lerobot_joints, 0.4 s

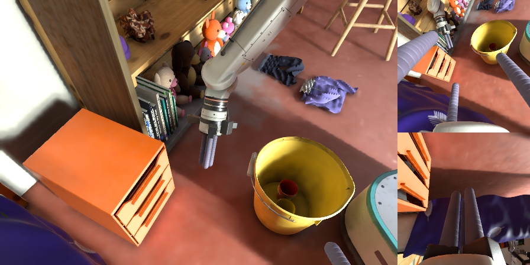R joints 121 47 9 86 25 -39 38, 651 -381 323, 31 54 -79, -91 -8 -41, 12. L joints 130 24 28 100 51 -60 60, 569 -21 558, -16 -88 -44, -93 29 -23, 116. Torso joints 243. Camera 744 -20 940, -13 -60 -79, -97 24 -3
{"right_j1.pos": 120.6, "right_j2.pos": 46.7, "right_j3.pos": 8.6, "right_j4.pos": 86.0, "right_j5.pos": 25.2, "right_j6.pos": -39.4, "right_j7.pos": 38.0, "right_grip.pos": 10, "left_j1.pos": 130.4, "left_j2.pos": 24.0, "left_j3.pos": 28.4, "left_j4.pos": 99.9, "left_j5.pos": 51.4, "left_j6.pos": -59.7, "left_j7.pos": 59.9, "left_grip.pos": 100, "t1.pos": 242.8}

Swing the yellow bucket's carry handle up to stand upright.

{"right_j1.pos": 116.1, "right_j2.pos": 51.6, "right_j3.pos": 10.8, "right_j4.pos": 79.2, "right_j5.pos": 26.5, "right_j6.pos": -64.7, "right_j7.pos": 38.2, "right_grip.pos": 45, "left_j1.pos": 130.3, "left_j2.pos": 24.0, "left_j3.pos": 28.4, "left_j4.pos": 99.9, "left_j5.pos": 51.4, "left_j6.pos": -59.7, "left_j7.pos": 59.9, "left_grip.pos": 100, "t1.pos": 242.9}
